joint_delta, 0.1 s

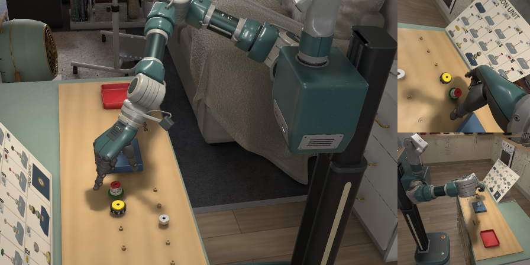R joints 111 21 -115 106 -110 45 -117, 527 90 72, 0 0 -100, 82 58 0, 69, tips 15 -11 123, 16 102 125, 6 44 77, -10 40 66, -22 39 60. Torso joints 634. Base. Camera 504 1054 894, -14 -80 -58, -99 13 7

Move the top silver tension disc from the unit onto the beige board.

R500500500500500500500502t500499500i499503498m500500497r500500500l501500500 B500500500
